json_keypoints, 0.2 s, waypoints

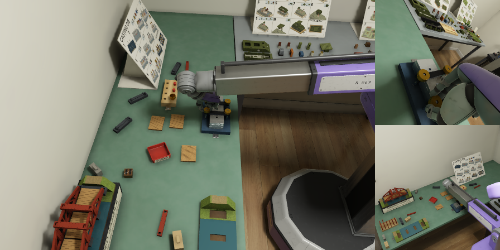R 725 -85 77, 0 0 -100, -82 -58 0, 16, tips 18 30 121, 23 59 122, 6 63 122, -8 29 64, -17 31 57. Base. Camera 758 807 975, 3 -66 -75, -100 -7 2
{"arm": {"points": [724.8, -84.5, 196.8, 739.9, -74.8, 76.8, 710.7, -95.4, 76.8], "thumb": [17.8, 30.3, 121.4], "index": [23.3, 59.0, 121.8], "middle": [5.8, 63.2, 122.5], "ring": [-7.9, 29.0, 64.4], "little": [-17.2, 31.1, 56.6]}, "base": [0.0, 0.0, 0.000]}

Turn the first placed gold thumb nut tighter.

{"arm": {"points": [723.9, -83.0, 196.8, 736.4, -67.0, 76.9, 712.1, -98.7, 76.7], "thumb": [17.8, 27.6, 121.1], "index": [22.7, 62.2, 122.4], "middle": [6.0, 66.1, 122.6], "ring": [-7.8, 29.0, 64.8], "little": [-16.8, 31.1, 56.6]}, "base": [-0.1, 0.3, 0.000]}
